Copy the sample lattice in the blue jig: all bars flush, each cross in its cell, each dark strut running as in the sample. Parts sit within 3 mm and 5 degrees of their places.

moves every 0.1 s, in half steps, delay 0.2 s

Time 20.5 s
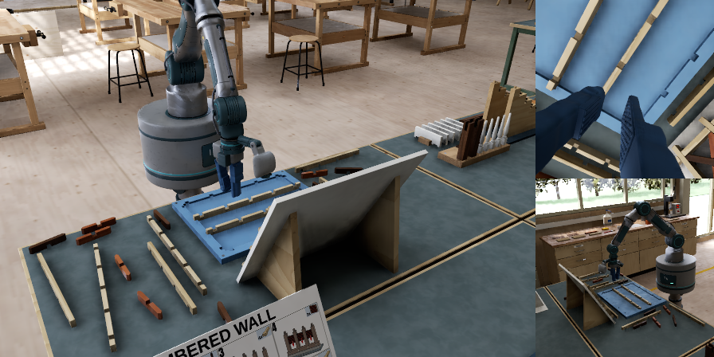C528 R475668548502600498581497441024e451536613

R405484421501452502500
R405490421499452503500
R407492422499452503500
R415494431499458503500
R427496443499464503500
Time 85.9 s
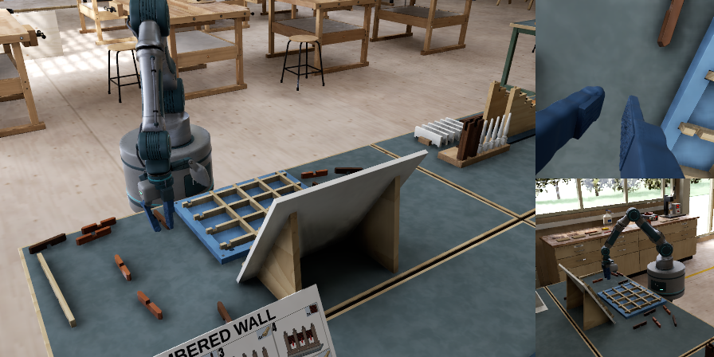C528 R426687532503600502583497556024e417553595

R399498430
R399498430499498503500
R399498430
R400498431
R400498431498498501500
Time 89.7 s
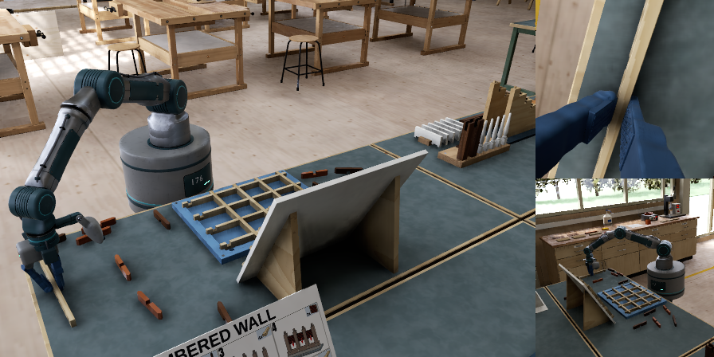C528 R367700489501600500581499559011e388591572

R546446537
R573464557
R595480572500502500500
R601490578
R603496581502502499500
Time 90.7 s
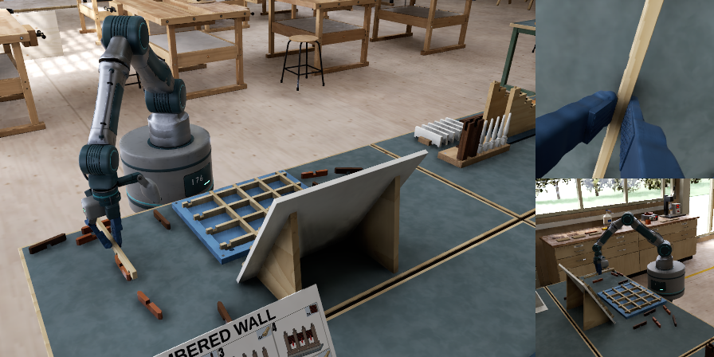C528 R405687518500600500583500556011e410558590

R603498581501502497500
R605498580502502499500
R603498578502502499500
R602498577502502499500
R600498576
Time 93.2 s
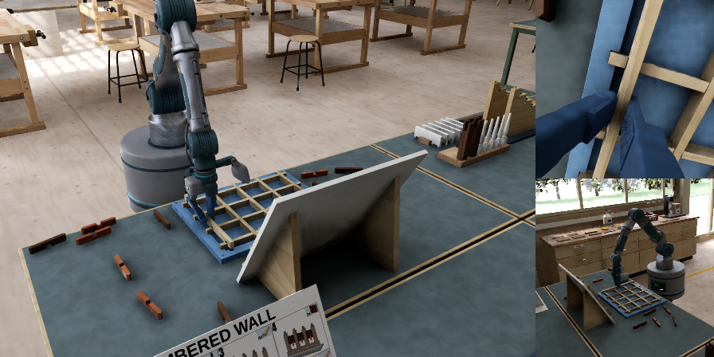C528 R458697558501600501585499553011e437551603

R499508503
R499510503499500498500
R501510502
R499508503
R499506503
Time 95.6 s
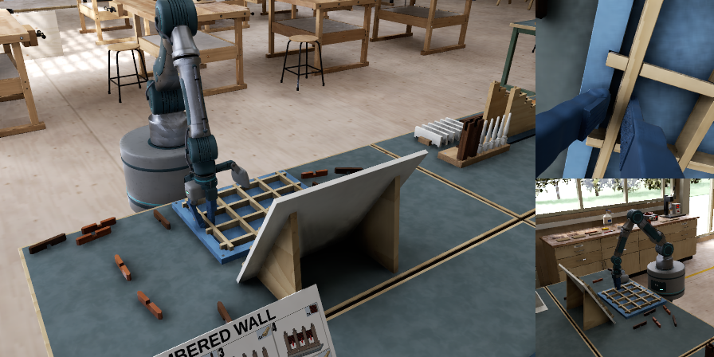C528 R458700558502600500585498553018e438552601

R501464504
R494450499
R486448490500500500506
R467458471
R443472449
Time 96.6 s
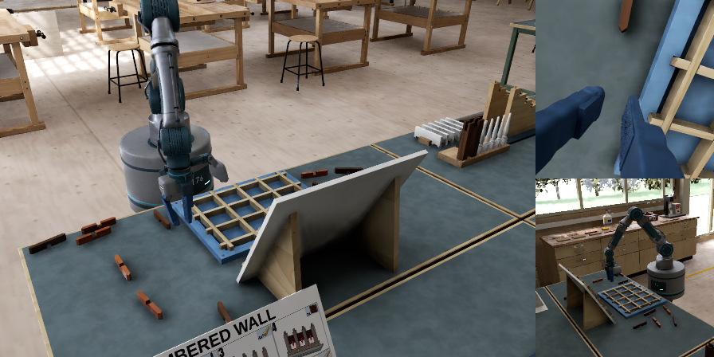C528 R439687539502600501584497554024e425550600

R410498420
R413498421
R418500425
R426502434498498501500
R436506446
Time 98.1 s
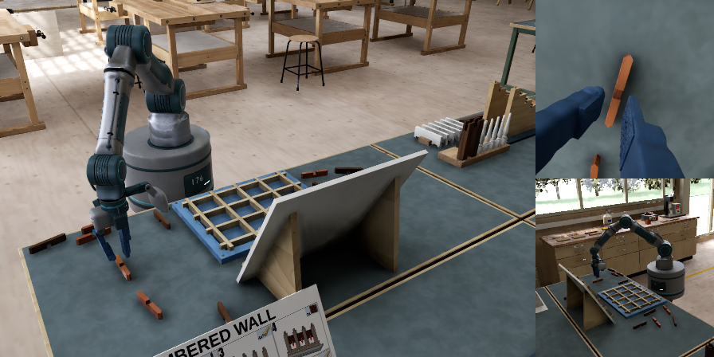C528 R406692509502600500583498556024e408567582

R498548501
R498536501498500501500
R497518502
R496504501
hold
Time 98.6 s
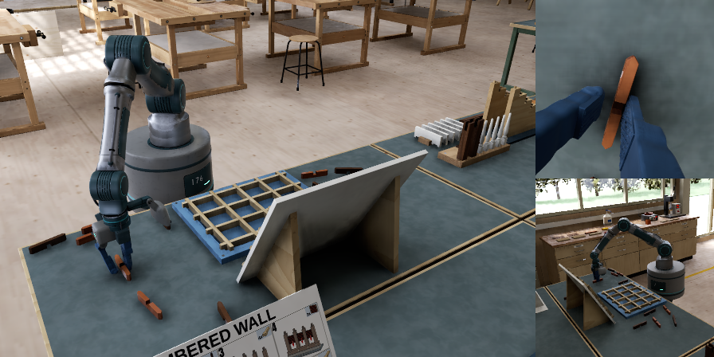C528 R406703508501600500583499556024e408573578

hold
R499496503500500500476
hold
hold
hold
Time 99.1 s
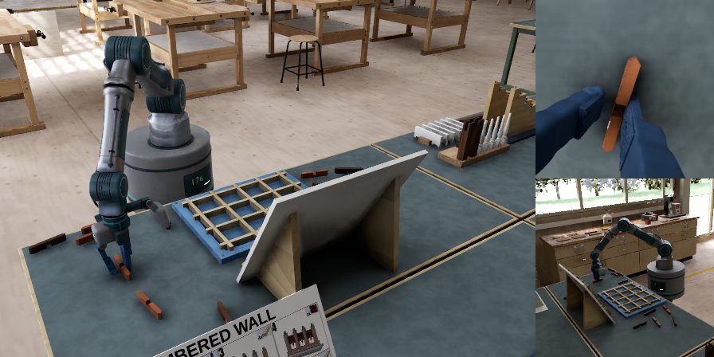C528 R405703508501600500583499556011e408573578

hold
hold
R499476503
R502452503
R507434507500498500500
R518434512500494500500
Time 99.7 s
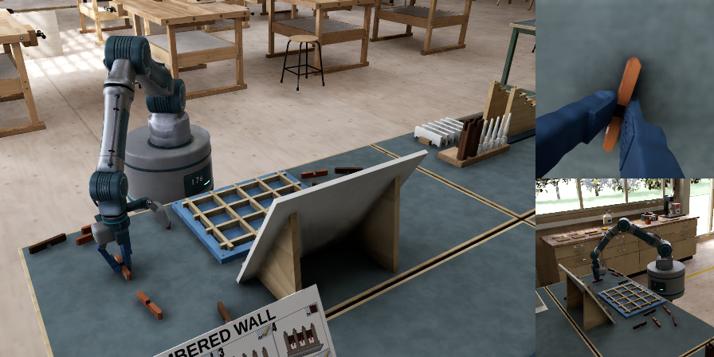C528 R405700508501600500583499556011e408570580

R547448524500486500500
R577464541500478500500
R599482553501472502500
R606490557500468500500
R609496558502468499500
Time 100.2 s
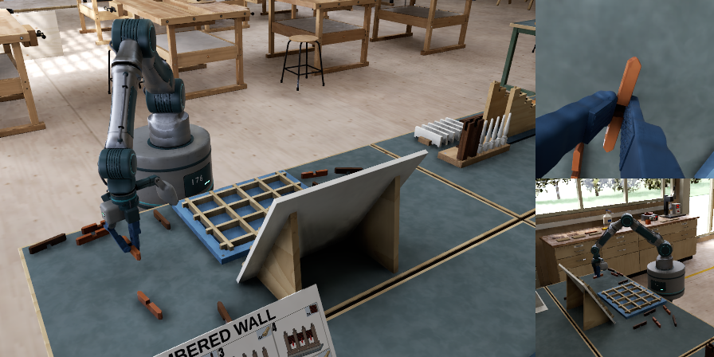C528 R417688514501600500576500565011e416560588

R610498559502468499500
R610498559502468499500
R610498559501468497500
R609498558501468497500
R609498558502468499500
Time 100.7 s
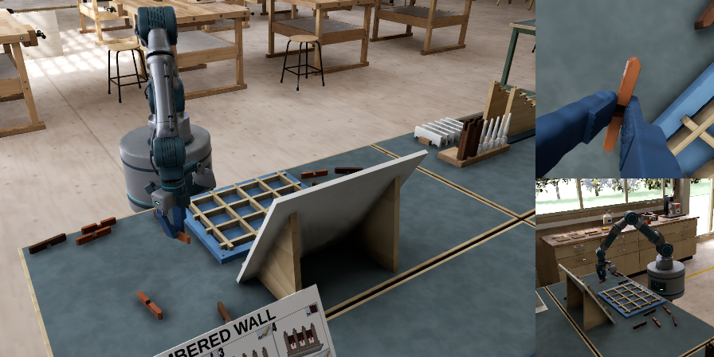C528 R449687530500600500551500586011e431555595

R605498556502468499500
R599500553501472497500
R581502543501476497500
R561508532501482497500
R533518517502490499500
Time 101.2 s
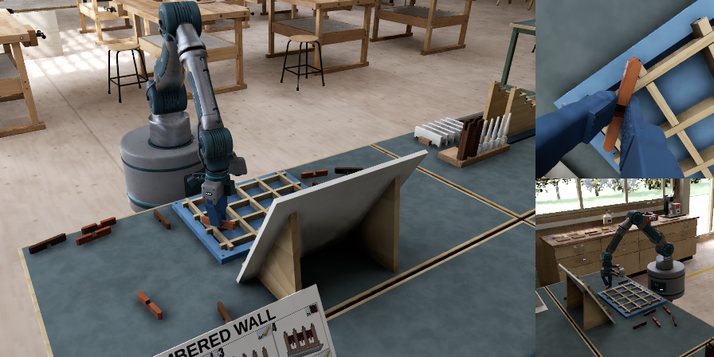C528 R475688544500600501527499596011e444554602

R510524508
R499516503
hold
hold
hold
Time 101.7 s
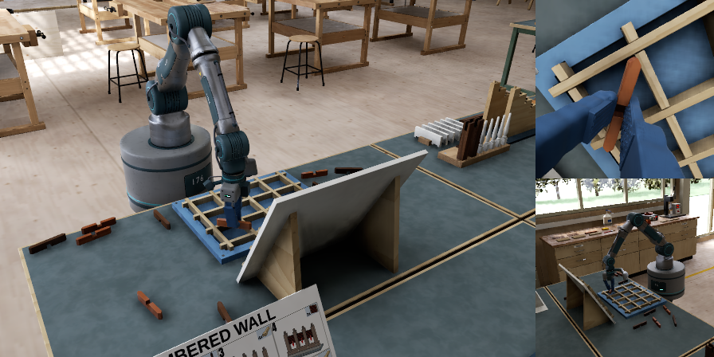C528 R479692546500600502522498597011e447557601

hold
R501500502
R501504502501500497500
R501508502
R498508501
R499508503
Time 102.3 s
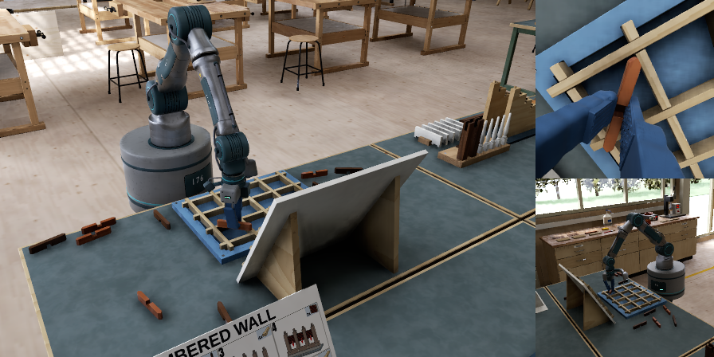C528 R479694546501600502522498597011e447557600

R499508503
R499510503
R499510503
R499508503
R499508503
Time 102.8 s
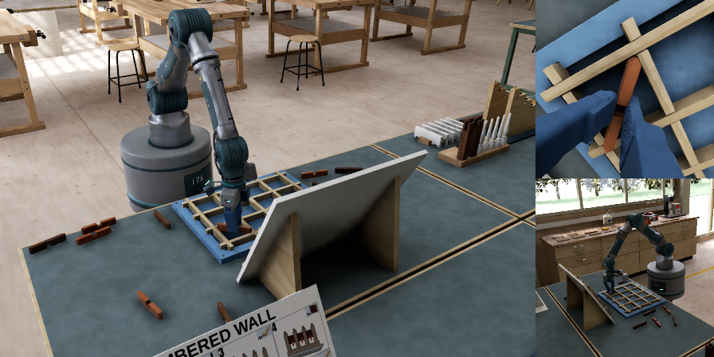C528 R479697546501600502522498597011e448559598

R499510503
R498510501
R498508501
R499508503
R499508503
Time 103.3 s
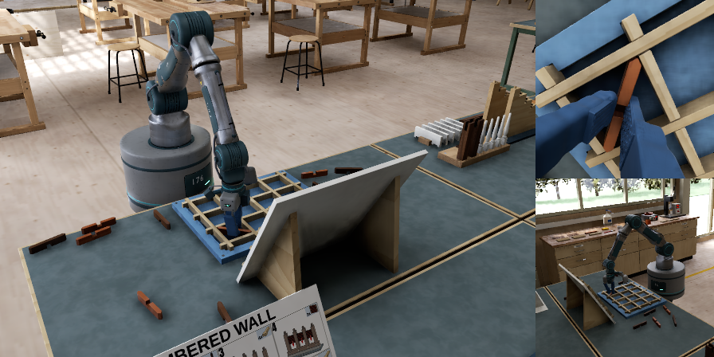C528 R479700546501600502522498597011e449561597

hold
R501498502500500500500
R499498503
R499498503
hold
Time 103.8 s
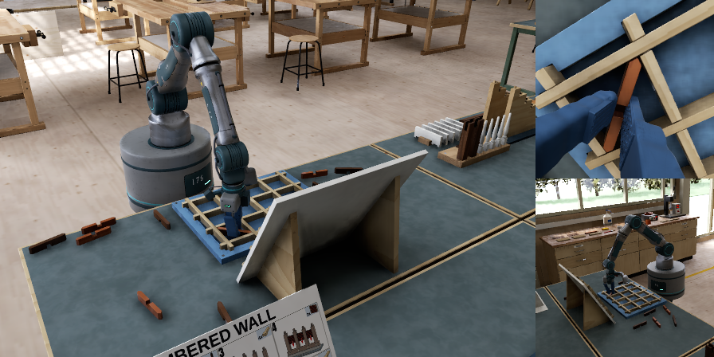C528 R479700546501600502522498597011e449561597

hold
hold
R499498503500500500514
R499498503500500500506
hold
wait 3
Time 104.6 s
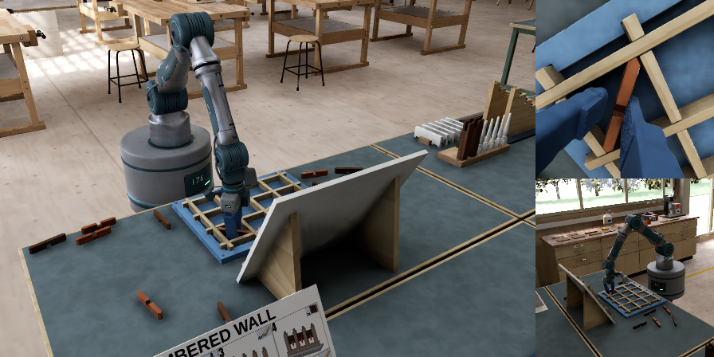C528 R479700546501600502522498597017e449561597

hold
R501496504
R500494507
R500480507
R501462504
R497448495500502500500
R489448486500504500507
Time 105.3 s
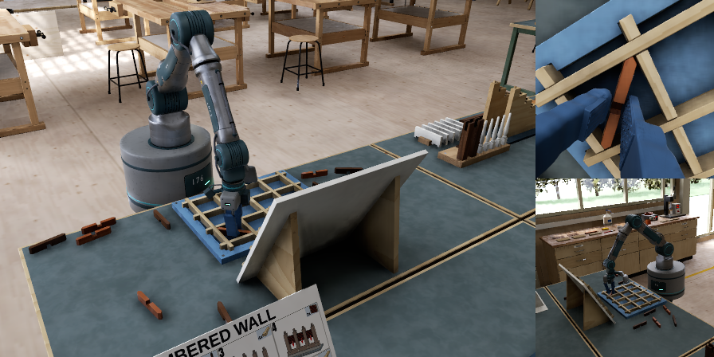C528 R479696546501600502522498597017e448559599

R472458461500510500500
R455472434500516500500
R442486411500520500500
R437494403500524500500
R433496401498524501500
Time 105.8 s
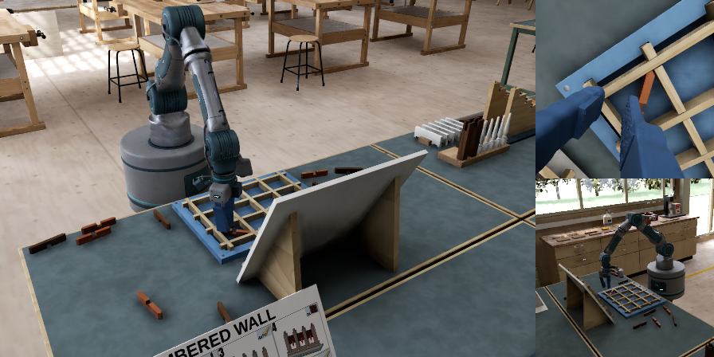C528 R471688533501600502533497595024e441558596

R432496399498524501500
R432496399498524501500
R433498398498524501500
R433498398497524502500
R432498399497524502500
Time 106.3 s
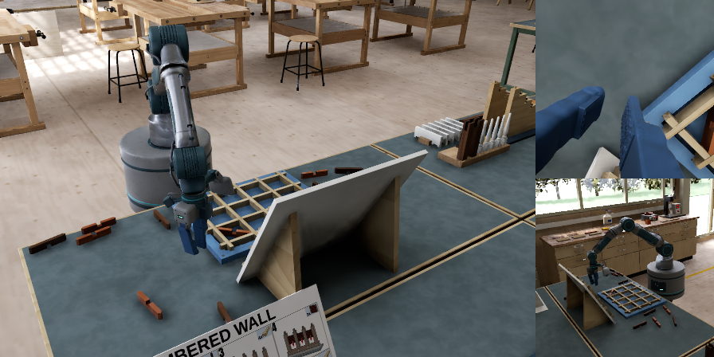C528 R452687503502600502554497584024e432570582

R434496402497522499500
R435498404497522499500
R442502414497520502500
R453508428497516502500
R468514451498512501500
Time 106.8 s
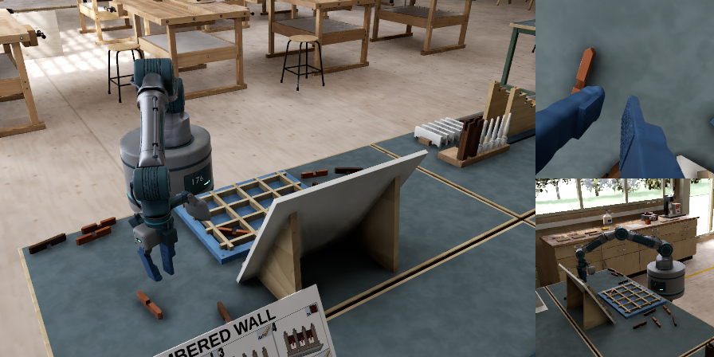C528 R437688480502600502569498573024e424591569

R481518474
R493514490497502499500
hold
R499498503
hold
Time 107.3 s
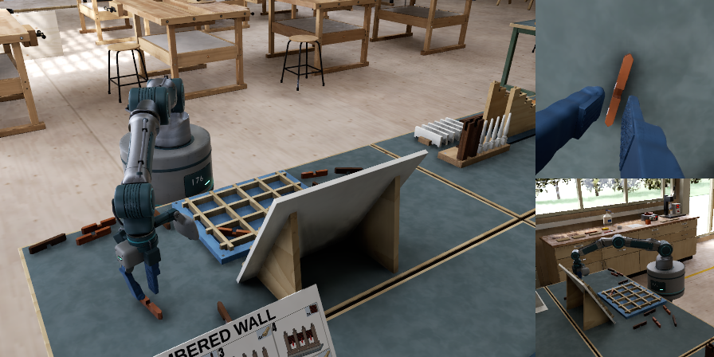C528 R432691472502600501573498569024e422604564

hold
R499510503
R498530504500502500500
R498546504
R499548503
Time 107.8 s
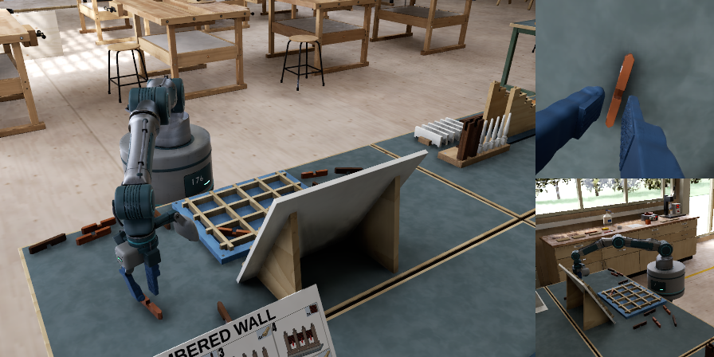C528 R432695472502600501573498568024e422606564

R499536503
R497518502
R496504501
hold
hold
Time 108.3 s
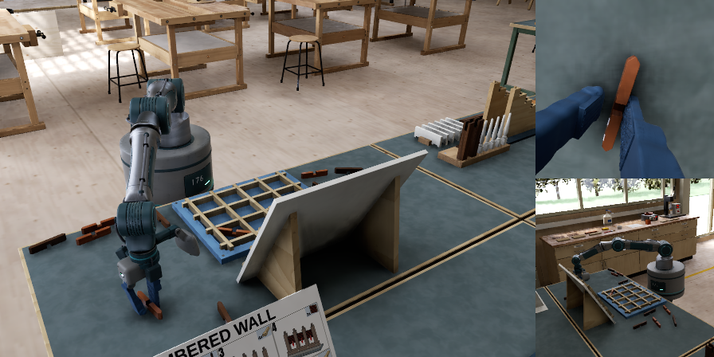C528 R432703472502600501573498568024e421611563

R501496504498500501476
hold
hold
hold
R498496504
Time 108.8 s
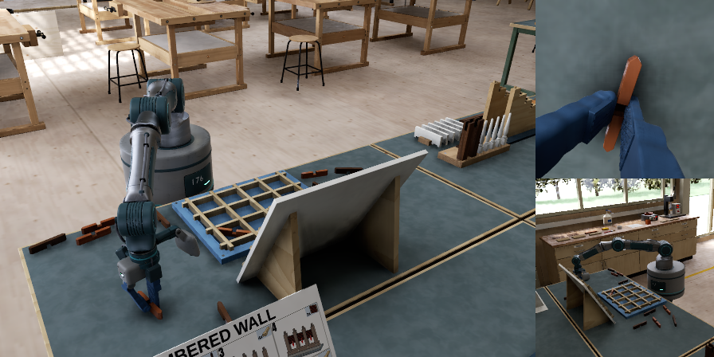C528 R432703472501600500573499568011e422611563

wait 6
R499496506
hold
hold
hold
R499472503
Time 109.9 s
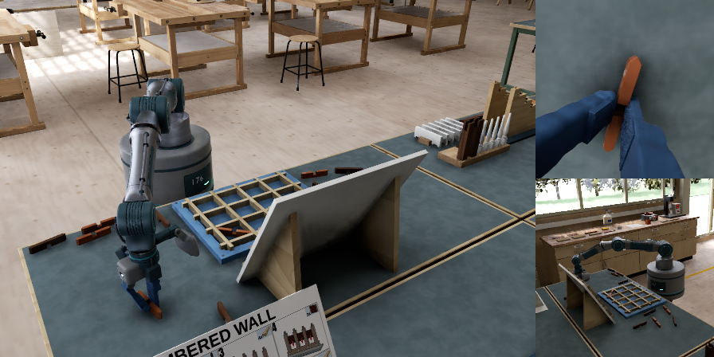C528 R432703472501600500573499568011e422610563

R501448504
R504430514500502500500
R511434528500506500500
R530446557500514500500
R547464586502522499500
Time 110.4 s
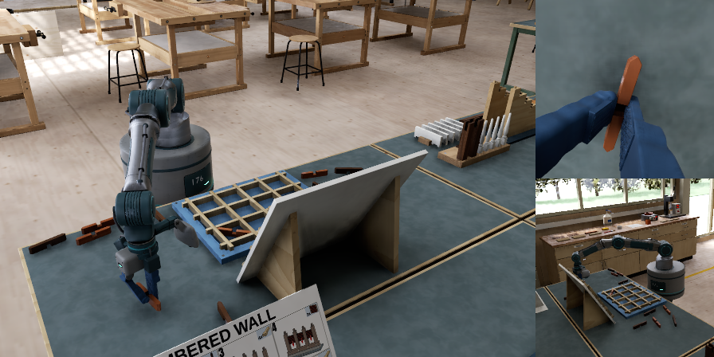C528 R432693473501600500574499567011e422600566

R559480609502528499500
R559492617503530501500
R560496618501532502500
R562498617502532499500
R562496617502530499500
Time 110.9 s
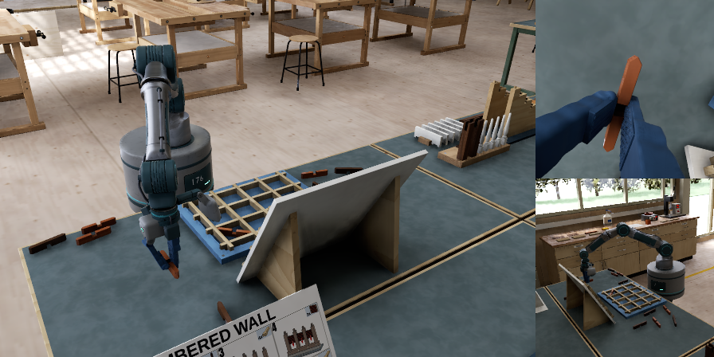C528 R445687497501600500587499549011e429572580

R560498618502530499500
R562498617502532499500
R562498617502532499500
R561498615502530499500
R561498615500530500500
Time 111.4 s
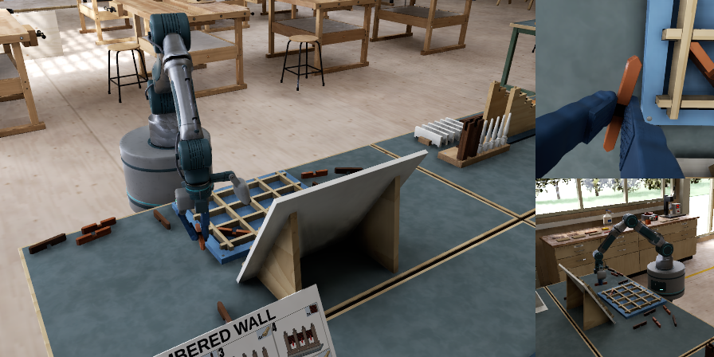C528 R461687527501600499598499522011e437557596

R562498617500530500500
R562496617502530499500
R559498612501530497500
R557500606501530497500
R549502590502524499500
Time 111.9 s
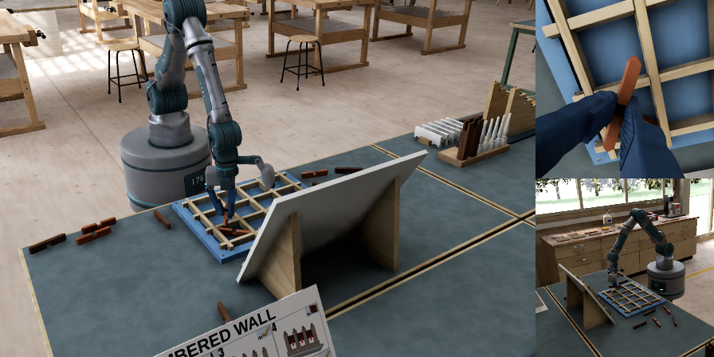C528 R477687557501600498600499494011e445548611

R539506570502518499500
R521518539502510499500
R505526516
R501518502
R500504500
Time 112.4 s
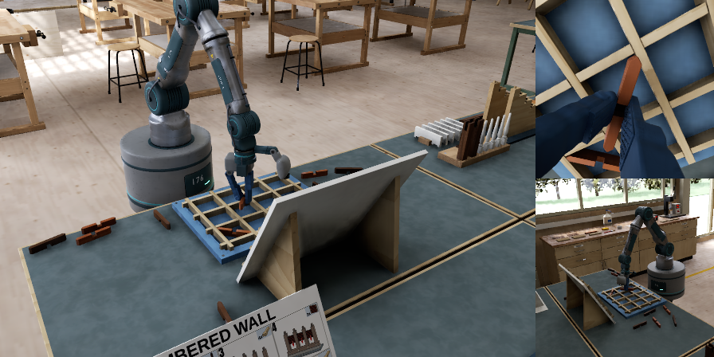C528 R487690575501600498597499478011e451548616

hold
hold
R498498501
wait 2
R499500498
hold
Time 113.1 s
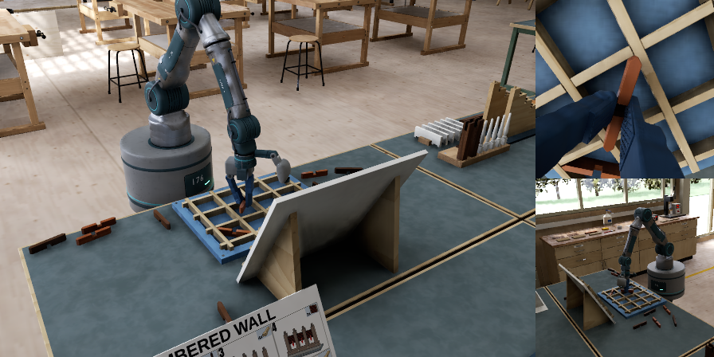C528 R487692575501600499597499478011e452548616

hold
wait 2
R499500503499502498500
R498504501498502497500
R498508501
R498508501
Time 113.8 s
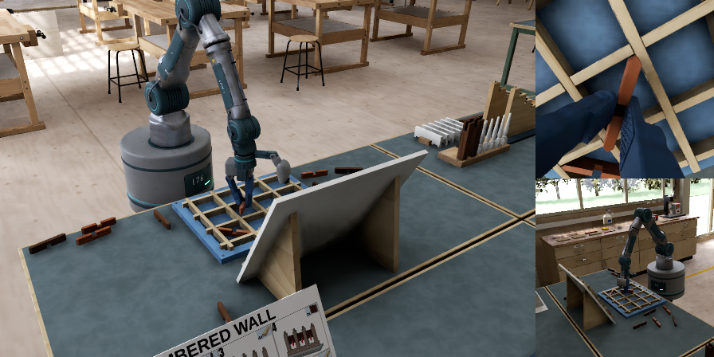C528 R487693574502600498597497477011e452548615

R500510500
R500510500
R499508503
R499508503
R499510503
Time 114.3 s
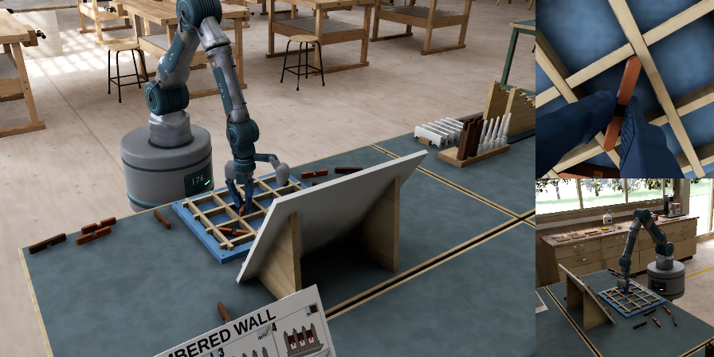C528 R487696574503600498597497477011e453550614

R498510501
R498510501
R498508501
R499508503
R499508503
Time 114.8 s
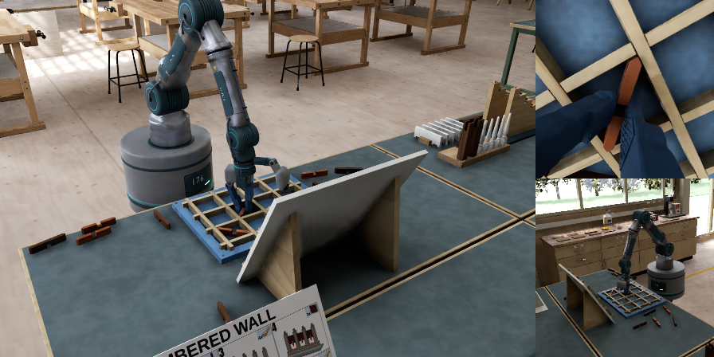C528 R487699574503600498597497477011e454552612

R499508503
R499508503500500500500
R501498502
R499498503
hold
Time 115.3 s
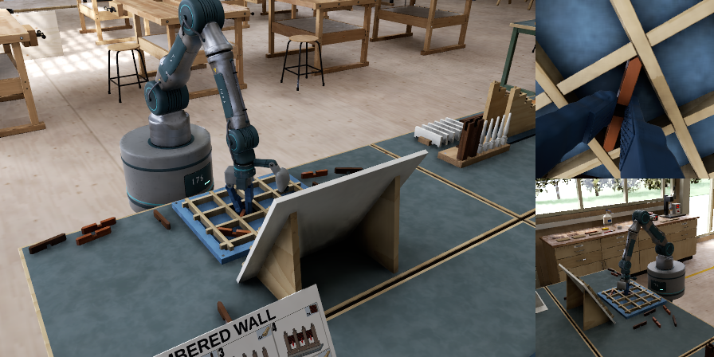C528 R487700574503600498597497477011e455552611

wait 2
R498498501
R498498501500500500514
R498498501500500500506
R499498503
hold
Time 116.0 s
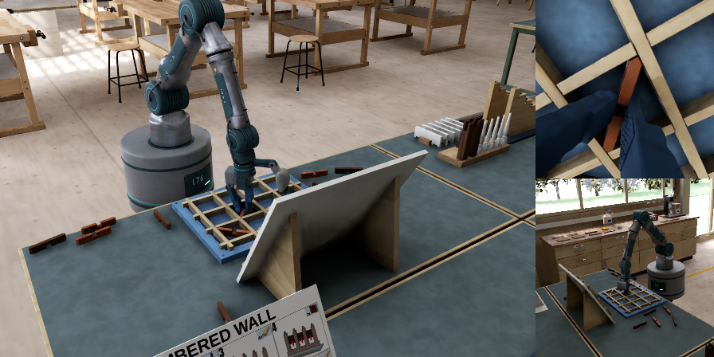C528 R487700574503600498597497477011e455552611

hold
R501496502
R503494501
R503478501
R501456502
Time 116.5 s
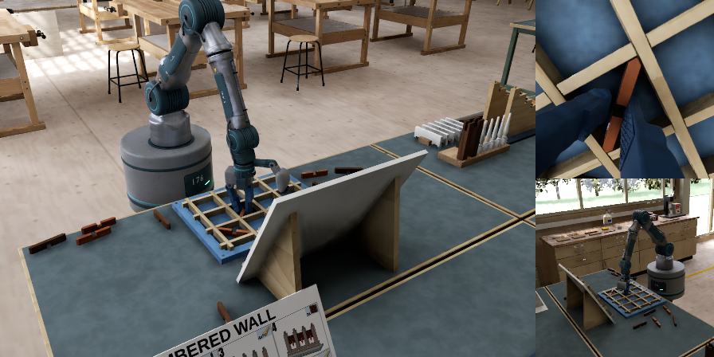C528 R487700574503600498597497477017e455552611

R488446500500496500500
R471448500500490500507
R438462497500478500500
R406476495500464500500
R383488493501456502500
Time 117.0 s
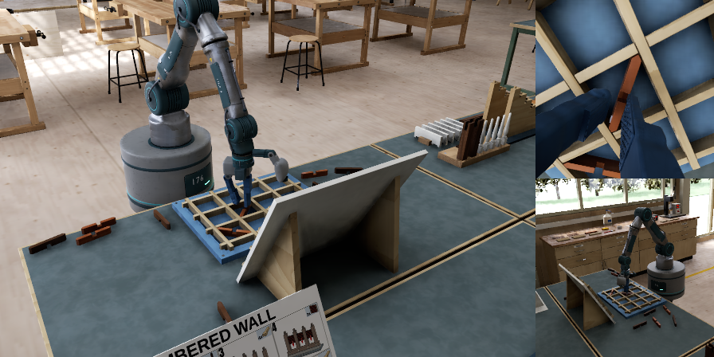C528 R481689574503600498599497485023e446545617

R375494491499454503500
R373498492499452503500
R373498492499452503500
R375498491499452503500
R376500493499454503500
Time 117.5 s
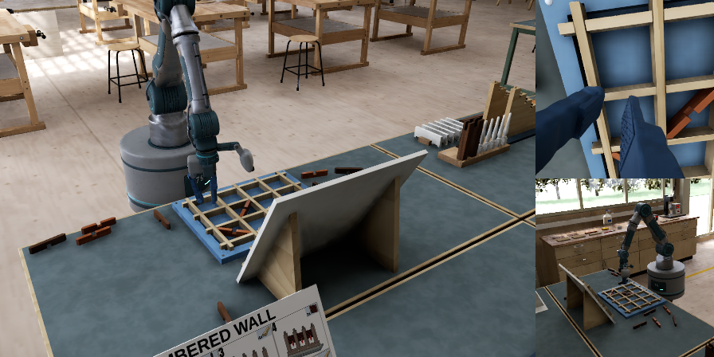C528 R453687571503600499597497523024e430541616

R389504494501458504500
R407508496501466504500
R436514497501476504500
R461518499499486503500
R483516499
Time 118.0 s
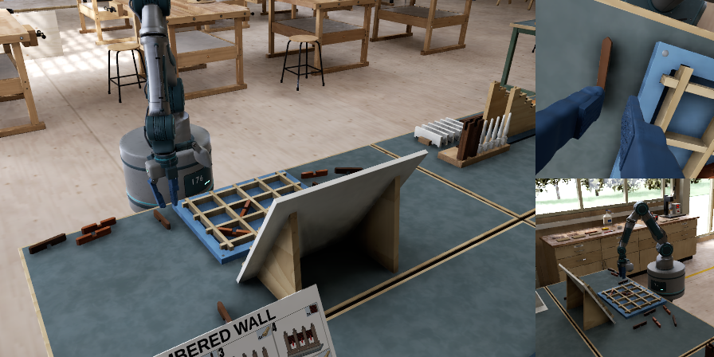C528 R425689569503600501583497556024e417541613

R494506502499498503500
hold
hold
hold
hold
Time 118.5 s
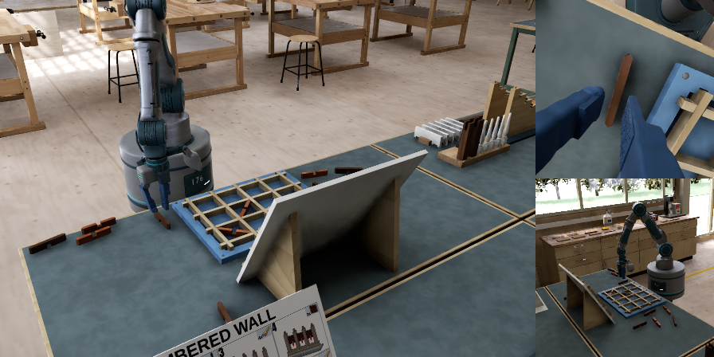C528 R421691568501600501580499560024e417542611

R498520501
R497540502
R497548499
R498538501
R497524502499498498500
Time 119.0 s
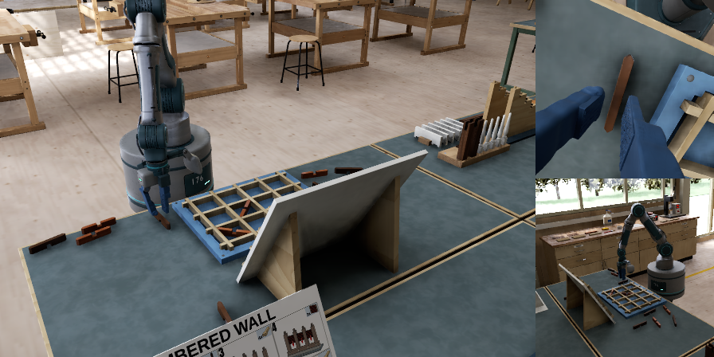C528 R421697568501600501580499560024e417546605

R496512501
hold
hold
hold
R499498503500500500476
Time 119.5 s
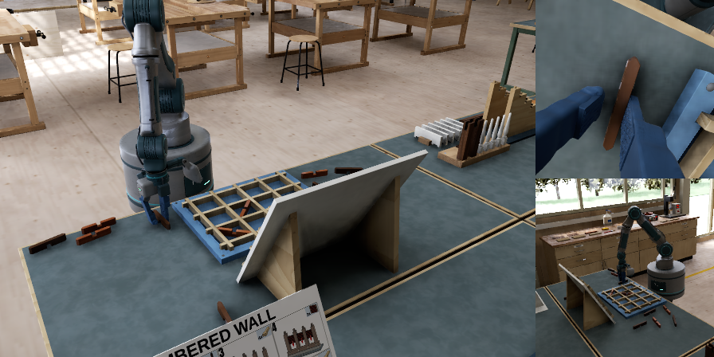C528 R420702568502600501580498560024e417548601

hold
hold
hold
hold
hold
